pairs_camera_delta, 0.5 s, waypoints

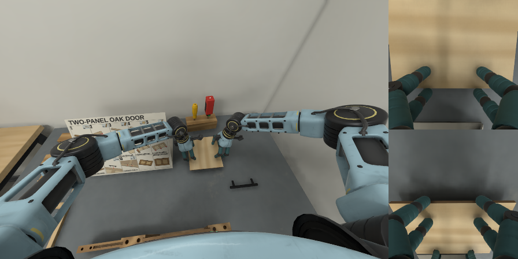R 128 108 704, -22 63 75, 11 78 -62, 64, tips 19 -40 131, 19 40 132, -19 40 131, -19 -40 131. L -21 120 695, 23 59 77, 10 78 -62, 64, tips 19 40 131, 19 -40 131, -19 -40 131, -19 40 132. Base. Camera 663, 0 -63 -78

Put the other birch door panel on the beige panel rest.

R: position x=-15 y=-12 z=-29 rotation rx=-0.2 ry=+0.3 rz=+2.1 grip=+1 thumb thumb_x=-2 thumb_y=-1 thumb_z=+0 index index_x=+0 index_y=+0 index_z=-1 middle middle_x=+0 middle_y=+0 middle_z=+0 ring ring_x=+0 ring_y=+0 ring_z=+0 | L: position x=-4 y=-17 z=-26 rotation rx=-0.2 ry=+2.0 rz=+0.9 grip=+1 thumb thumb_x=+0 thumb_y=+0 thumb_z=+0 index index_x=+0 index_y=+0 index_z=+0 middle middle_x=+0 middle_y=+0 middle_z=+0 ring ring_x=+0 ring_y=+2 ring_z=+0 | base forward=+0 left=+0 turn_left=+0.0
